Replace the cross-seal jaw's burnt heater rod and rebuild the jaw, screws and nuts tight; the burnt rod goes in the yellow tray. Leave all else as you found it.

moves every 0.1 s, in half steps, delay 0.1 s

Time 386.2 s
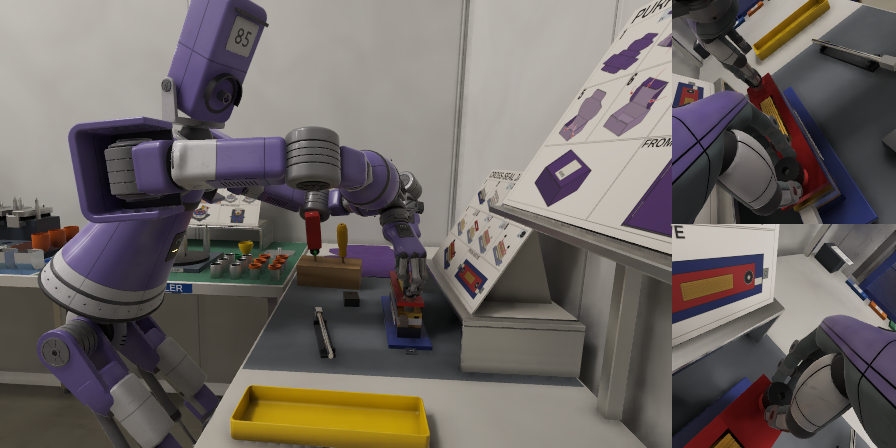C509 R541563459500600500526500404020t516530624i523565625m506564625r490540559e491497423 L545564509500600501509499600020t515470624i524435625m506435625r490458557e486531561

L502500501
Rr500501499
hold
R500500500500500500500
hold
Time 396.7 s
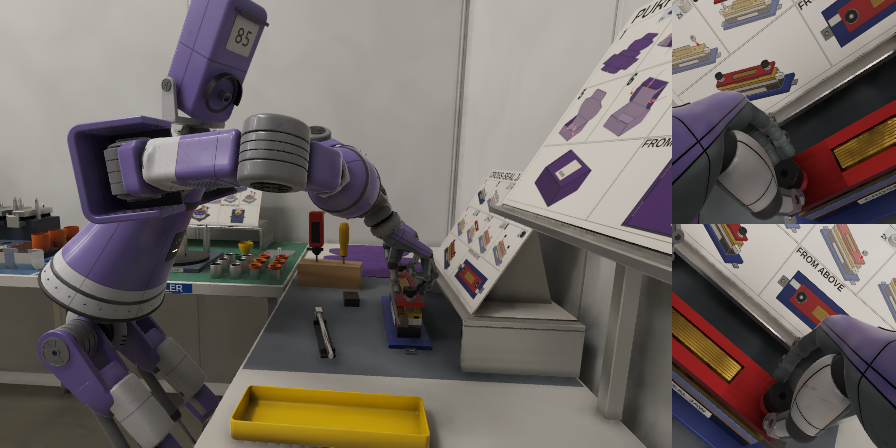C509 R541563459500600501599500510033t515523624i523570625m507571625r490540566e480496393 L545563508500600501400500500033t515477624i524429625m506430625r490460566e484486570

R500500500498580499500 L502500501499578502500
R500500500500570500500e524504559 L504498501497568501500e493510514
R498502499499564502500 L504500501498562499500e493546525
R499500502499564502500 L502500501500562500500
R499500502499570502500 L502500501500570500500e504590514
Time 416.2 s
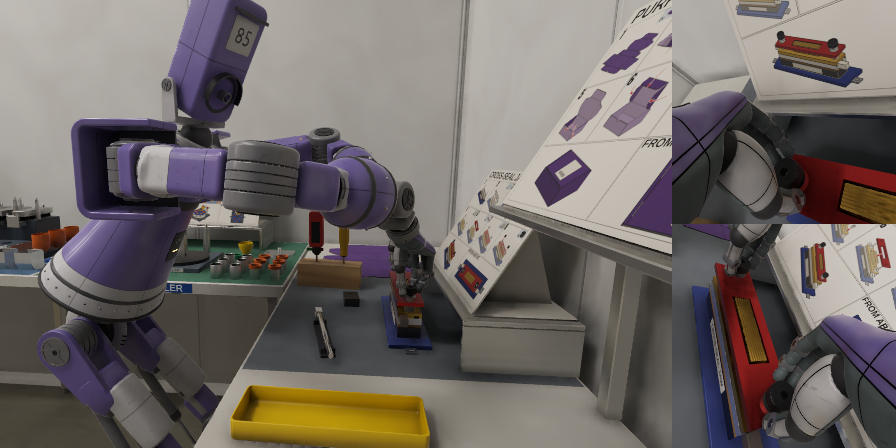C509 R541564458499600499570501572033t515523624i524571625m506571625r490540566e476503386 L545563508500600501424501435033t515477624i523430625m506429625r490460566e492487555

R502498501501596498500 L502500501497594501500
R502498501501602498500 L499500502497600501500e459502570
R502500501500598500500 L501498503498594499500
R502500501498594499500 L499500502499592502500e473492535
R500500500497586501500 L501500503499584502500
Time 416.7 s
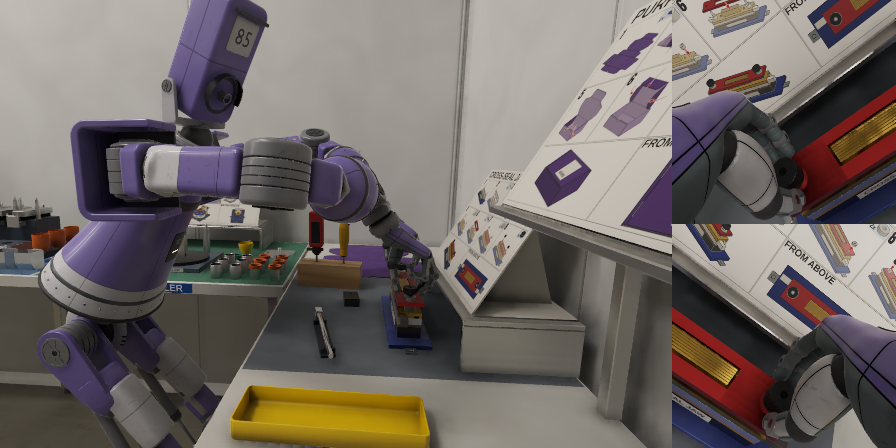C509 R541564459500600501600500492033t515523624i524571625m506571625r490540566e481503394 L544564508500600501402500518033t515477624i523430625m506429625r490460566e483487572

R500500500497576501500 L504498501497574501500
R500502500499568502500 L504500501498564499500
R499500502499566502500 L504498499498564499500e500556519
R498502499497570501500e518508563 L502500501499568502500e502582511
R499500502497574501500e516494569 L501502503499576502500e509588499
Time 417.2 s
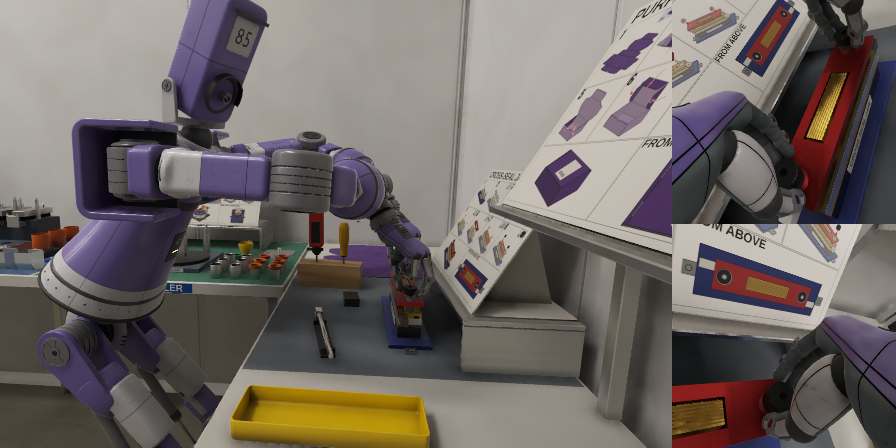C509 R541563459500600501572501431033t515523624i524571625m506571625r490540566e488506409 L545563508500600501434499575033t515477624i523430625m506429625r490460566e481491577

R499502502499582502500e514478577 L501500503498584499500e520580479
R500500500500592500500e511474584 L500502500500594500500
R501498498498602499500t500503500i500498500m500498500e505482590 L500500500500602500500t500497500i500502500m500502500
R500498500498606499500t500505500i500496500m500492500e501500596 L501500496500608500500t500495500i500504500m500504500
R500500500500602500500t500505500i500496500m500496500 L501500498500604500500
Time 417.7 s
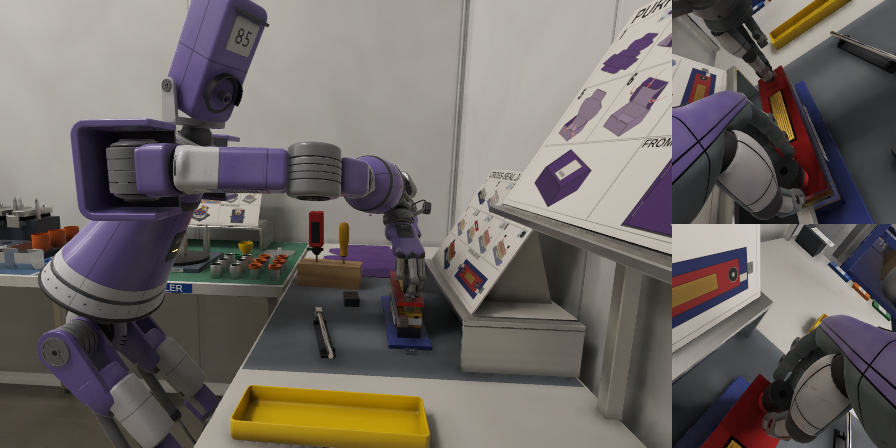C509 R541564459500600500502500400032t515523624i524570625m506571625r490540566e491502430 L545564509500600501506499600033t515477624i523430625m506429625r490460566e487508569

R500502500500570500500t500505500i500496500m500495500 L499498497500572500500t500496500i500504500m500504500
Rt500504500i500498500m500496500 Lt500501500i500504500m500504500
R500500500500478500500t501504499m500498500 L500500500504480499500i500504500m500504500
R501498498500432500500t502511497i499495499m500495498r500500498e507468441 L502500501504434499500t499497499i500499500m500499500
R501500498500402500500t502518494i498491497m499492496r500500497 L502500501503402499500t500489498i500501499m500502499r500500499
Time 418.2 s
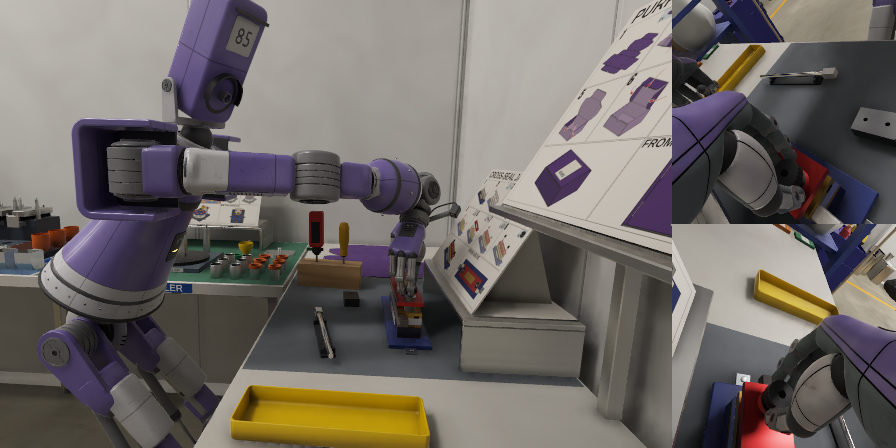C509 R541564459500600500459500409023t515528625i524567626m506565626r490540566e491505441 L545564508500600500549500587025t516475625i523436625m506436625r490460566e493510555

R501500498500392500500t501519494i498490497e498452415 L501500503501390498500t502482496i499506498m500505498r500500497e444480601
R501498498500392500500t501519494i499489497m500491497r500500497 L500500500501392498500t504480494i499510497m500509496e446462583
R501498498500404500500r500500497 L500498500499402497500m500509496r500500497
R501500498500418500500 L501500498499414497500i498511497m499510496r500500497e474456533
R502500501502420501500t500519494r500500497 L501500498498418499500
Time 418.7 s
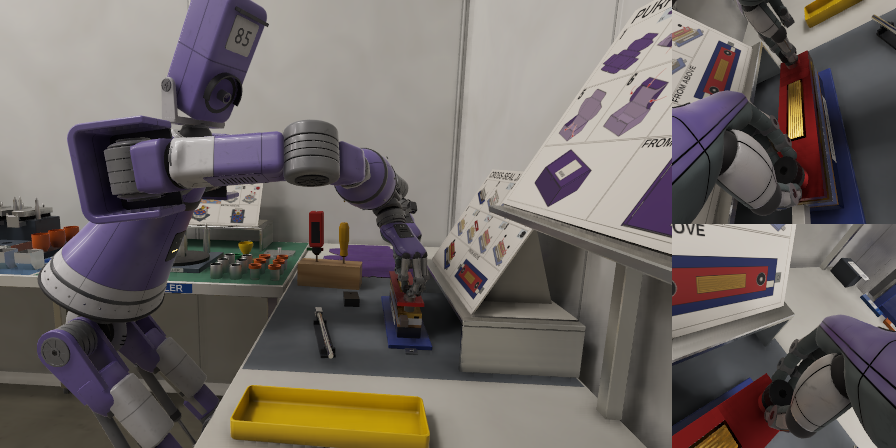C509 R541564459500600500545500411020t516530624i524566625m506564625r490540562e490495421 L545564509500600502464498593021t514471624i524436625m506435624r490460563e482504577

R502500501502422501500 L498500499498424499500r500499497
R502498501502424501500t500516495i498492498m500493497r500501497 L498500499498424499500t504481494i498509497r500499497e494492506
R500500500500422500500t501519494i498490497m499491496 L498500499500420500500
R499500502500414500500t501514496i499493498m500494497r500501498 L501500498501410498500i499510497r500499498
R499500502502408501500r500501498 L501500498501406498500
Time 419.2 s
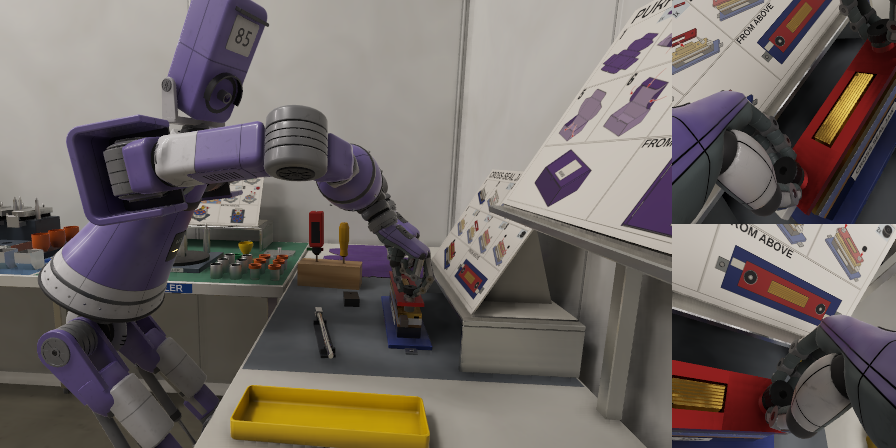C509 R541564458500600499593500462020t515529624i524565625m506564625r490541558e485492404 L545564509499600501412499547021t514471624i523435625m505436624r490459558e480498579

R499500502502402501500t501513496i499493498m500494498e464502433 L501498498501402498500e539502448
R499500502502400501500t502514496i498492498m500492498r500501499 L501498498501400498500t504482495r500499499
R499500502502408501500t502516495i498491497m500491497r500502499 L500498500503408499500e543498430
R499500502502420501500t502518494i498490497m500490496 L500500500502420501500
R499500502502428501500t502519494i499490497 L500500500502426501500
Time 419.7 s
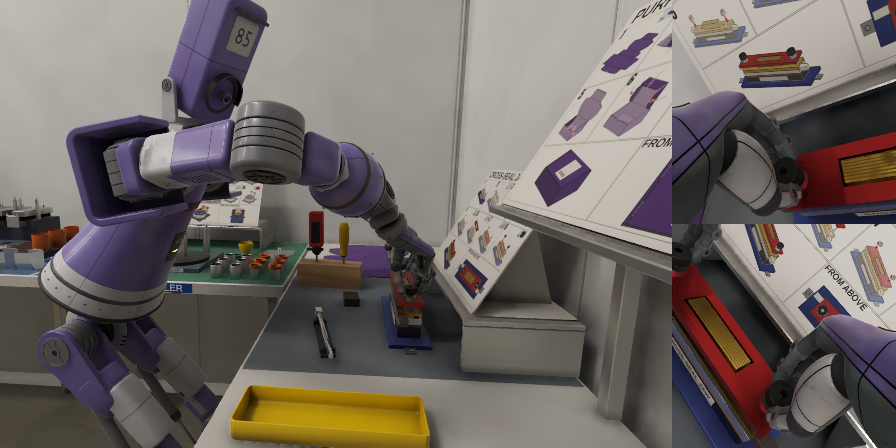C509 R541564458499600499590501544020t515530624i523566625m506565625r490542556e477493390 L545564508500600500406500465021t514472624i524436625m505436624r490457556e488499567

R499500502500430500500 L500500500502428501500e528506438
R499500504500426500500e504566499 L500500500502426501500t505481494
R499500504500424500500e508586509 L500500500502424501500
R499500502502414501500e519586532 L500500500502414501500e520496424
R499500502502400501500 L498500499502400501500e519472409
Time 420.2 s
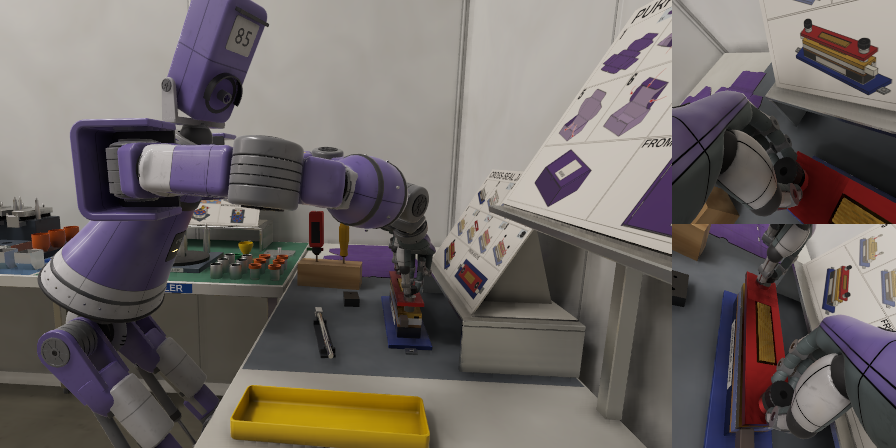C509 R542564458500600499544501590020t515529624i524565625m506564625r490544555e478505389 L545564508500600500448500415021t514472624i524437625m505436624r490457556e495501551

R497500501499390502500 L500500500500392500500e515478406
R497500503499388502500 L500498500500390500500
R497500503499404502500t501513497i499494499m500494498 L500500500500404500500t503487497i498506498m500505498
R497500503499444502500t500503500i500499500m500499500 L500500500499444502500t501497500i500501500m500501500
Rt500499500i500501500m500501500 Lt501501500i500499500m500499500
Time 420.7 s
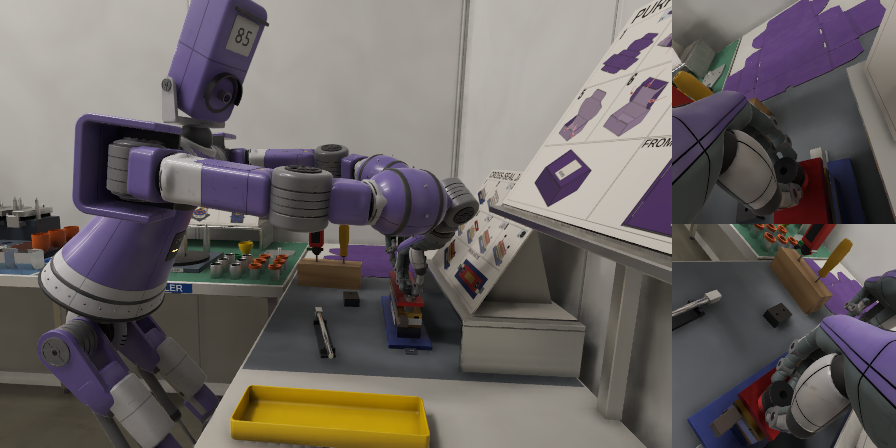C509 R542564459500600501457499591020t515529624i524565625m506563625r490544555e488512412 L545564508501600501535500406021t514472624i524436625m505436624r490457556e498501531

Ri500502500m500502500 Lt501501500i501499500m500499500
R498502499497514501500t500499499i500503500m500503500 L498500499500514500500t501502500i500498500m500498500
R498502499498554499500t500499499i500503500m500503500 L500500500500554500500t501502500i500497500m500498500e497470533
R499502497498590499500t500498500i500503500m500504500 L501500498500590500500t501504500i500497500m500497500e495446547
R497498497500608500500t500498500e452496382 L498498499502606501500t500503500
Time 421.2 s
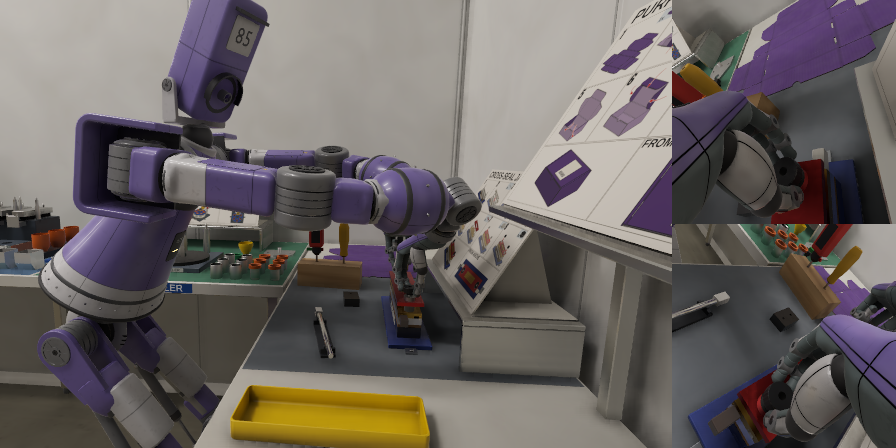C509 R542564459500600500464500593027t515525624i524568625m506566625r490544555e487512409 L545564509500600500527500404027t515475624i524433625m505433625r490457556e498499532

R496498499502610501500t500498500m500503500 L497498501501608503500i500498500r500501502
R498498499502602501500i500501500r500498505 L499500502499600502500m501499500r500501505
R500502500502592501500r500497506e472464452 L498502499499590502500m501499500r500502506
R500498500501584498500r500498507 L500500500500584500500i500499500m501498500r500502506
R498498499501580498500r500499506e492476487 L500500500498580499500r500501505
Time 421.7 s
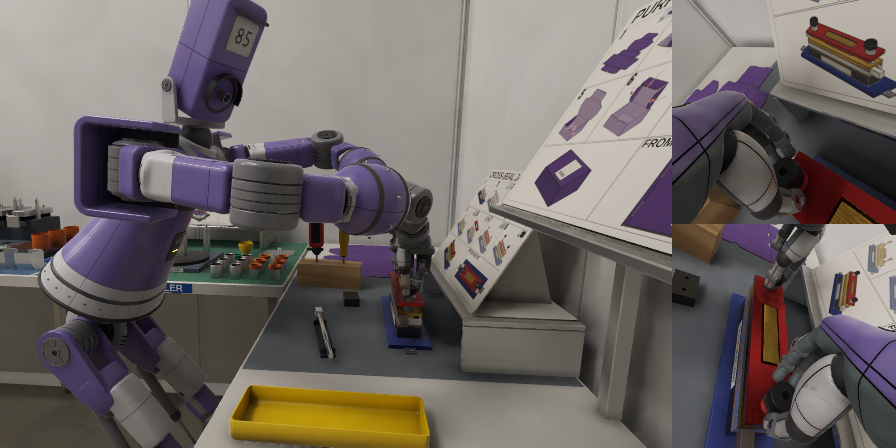C509 R541564459499600499552501586032t515523624i524570625m506570625r490542559e477508388 L545564508500600501441501419032t515477624i524430625m506431625r490459561e494489549

R497500501502584501500 L499500502497582501500
R499500502502588501500r500500503 L499500502499586502500
R502500501500594500500 L500500500500592500500r500500501e463500570
R504500501498600499500r500500501 L500500500497598501500
R502500501498600499500 L501500503497598501500e461498558
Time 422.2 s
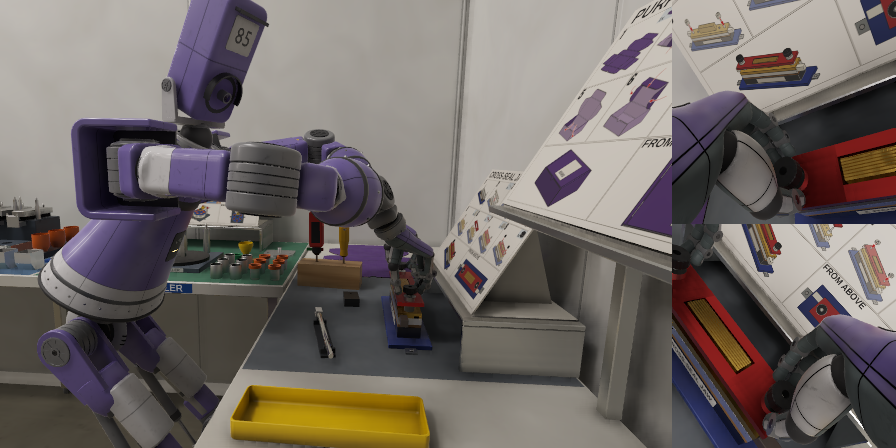C509 R541564459499600500596501527032t515523624i524570625m506570625r490541566e477505388 L545564508500600501401500483033t515477624i524430625m506429625r490460566e487488566

R499500502498596499500e536504567 L501502504497592501500
R501500498498586499500 L502500501497582501500
R503498499498576499500 L504496501498574499500
R500502500499568502500e523506561 L504500501498566499500e495534515
R499502502499570502500 L504498499500566500500
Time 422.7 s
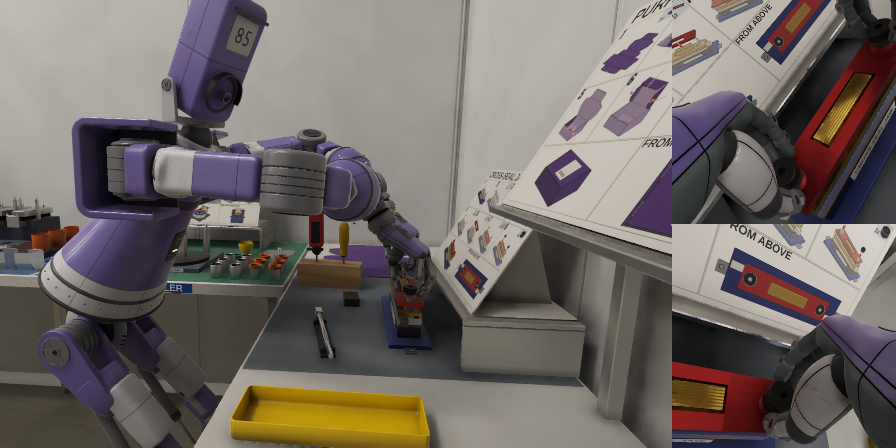C509 R541563459501600501587500450032t515523624i524570625m506570625r490541566e486506403 L544564508500600501419499558033t515478624i524430625m506429625r490460566e481488576

R498502499499574502500e520504566 L502502501499572502500e504582508
R498500499499578502500e518486572 L502498501500578500500e510592497
R500500500497582501500e515472579 L501504504499584502500e519582477
R499500502497592501500e510472588 L500500500500596500500
R500500500500602500500t500503500i500497500m500497500e508488594 L501502498500604500500t500497500i499503500m500503500
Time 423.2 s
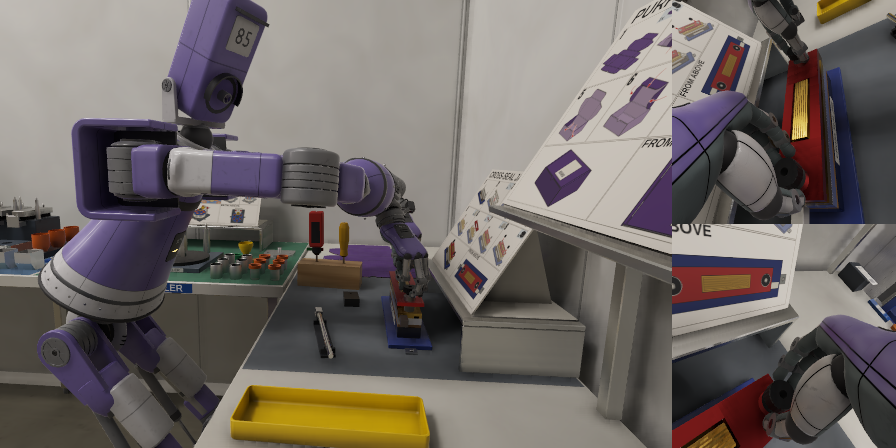C509 R541564459500600500536500407032t515523624i524570625m506570625r490541566e491504421 L545563509500600501472499596034t515478624i524430625m506429625r490460566e483506576

R503498499500604500500t500504500i500495500m500496500e499500590 L501500498500604500500t500495500i499504500m500504500
R500500500500600500500t500504500m500496500 L501500498500602500500i500504500m500504500
R500498500500566500500t500504500i500495500m500496500 L501498498500568500500t500496500i500504500m500504500
R498500499500528500500t500503500i499500500m500496500 L499500497502530501500t500496500i500504500m500504500
Rt500501500i499500500m500496500 Lt499500500i500504500m500504500
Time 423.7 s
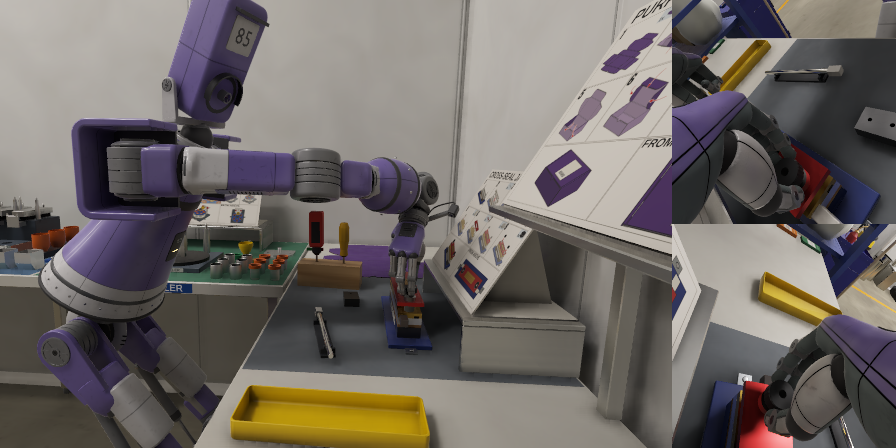C509 R541563459500600501455501411024t515527624i524566626m506566625r490541566e491505442 L545563508500600499552501585026t515474625i524434625m506433625r490460566e494510554

R500500500t501505499i499497499m500499499r500500499 L500500500t500496499i500501500m500500499
Rt501513497i499491498m500496498r500500497 Lt501488497i499503499m500503499r500500498
Lt501480494i499506497m500505497r500500497
R500500500500498500500t501513496i499491498m500495498r500500497 L500500500502498501500t501479493i499508497m500507497
R501500498500468500500t501513496m500494498r500500497 L500500500502468501500t501480494i499509497m499508497r500500497
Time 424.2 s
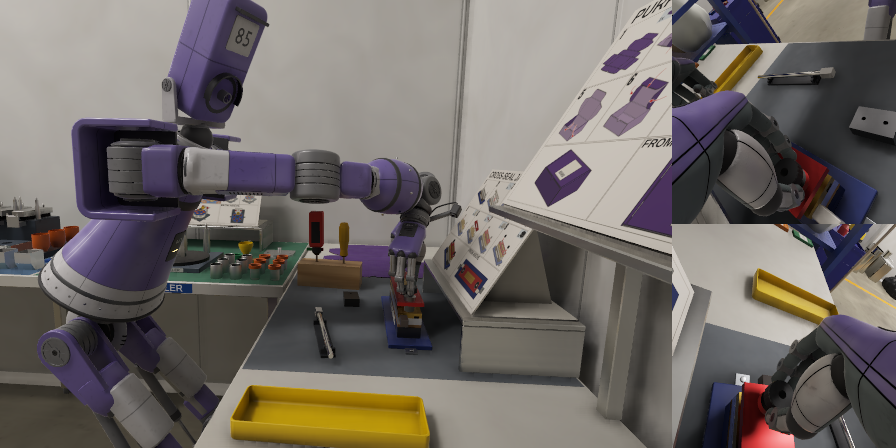C509 R541563459500600501453500412021t515528624i524565625m506564625r490541564e491506443 L545563508500600500555500584022t516473624i523436625m506436625r490460565e494510553

R501500498500428500500 L500500500501430498500r500500497
R500500500500402500500t502514496r500500497e503464417 L500500500501402498500e448494607
R500500500500390500500t502516496i499490497m500493498r500501497 L500500500499390497500r500499497
R500500500500394500500t502518495i498489497m500492497 L502500501498392499500e449466580
R500500500500406500500t502519494r500501497 L500500500498404499500
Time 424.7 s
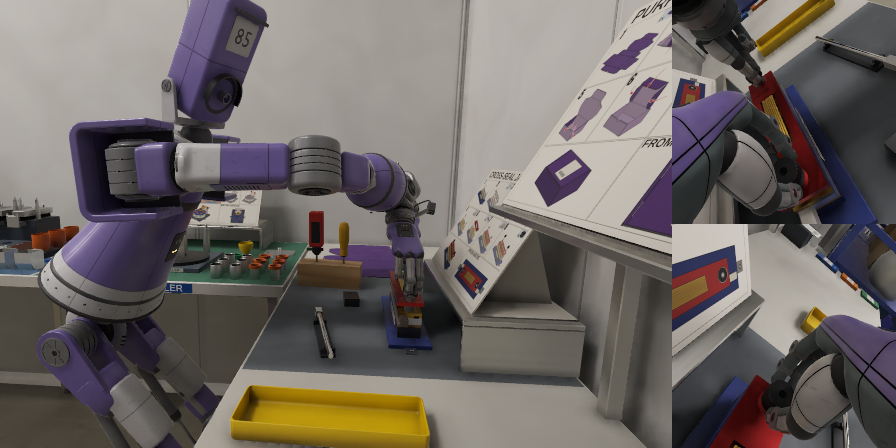C509 R541564459500600500513500401020t515529624i524565626m506564625r490541559e491500428 L545564509500600502496498600020t515472624i524437625m506436624r490460560e486509571

R500500500502414501500i498489497 L500500500498414499500t503481494r500499497
R502502501502420501500r500501498 L500500500498418499500
R502500501500422500500 L500500500498420499500
R499500502500422500500 L500502500500422500500r500499499e501490498
R499502502502418501500 L500502500500416500500
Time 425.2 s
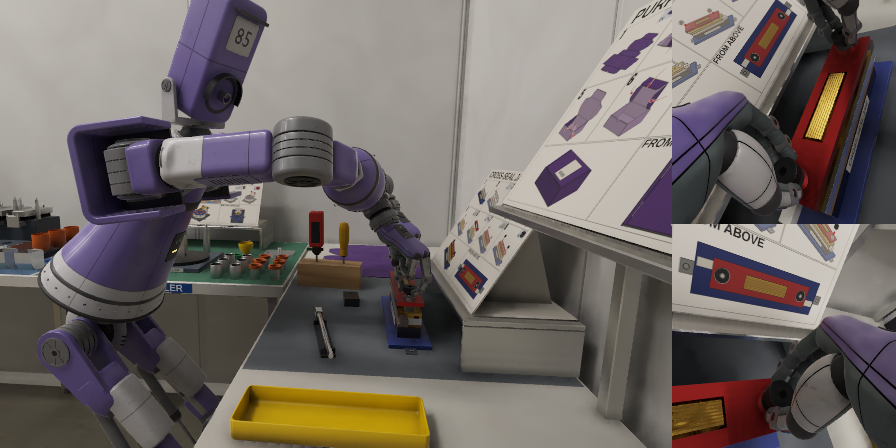C509 R541563458500600500579500439020t515529624i524565626m506564625r490542556e487495409 L545564508500600501427499568020t514471624i524436625m505436624r490458556e479500580

R499502502502410501500t501512497i499491498m500495498r500501500 L500500500500406500500
R499502502502402501500t502514496i499491497m500493497e465498429 L502500501500400500500
R499502502502398501500t503516495i499489497 L502500501500396500500
R499502502501398503500t503518495m499491497 L502500501503398499500e547502431
R497502503500412500500 L500500500503410499500
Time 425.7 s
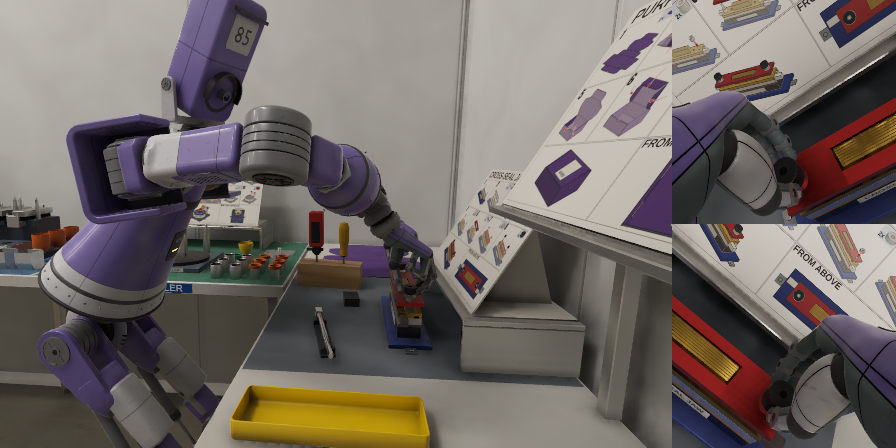C509 R541563458500600500599500517020t514529624i524565626m506564625r490543556e479494392 L545563508500600500400500492020t514471624i524436625m505436625r490457556e485501573

R497502503502422501500 L500500500502418501500
R499502502502428501500 L500500500501424503500e530502436
R499502502502426501500 L500500500501426503500
R499502504500426500500e508564507 L500500500502424501500
R499502504499424502500e514580520 L500502500502424501500e520500435
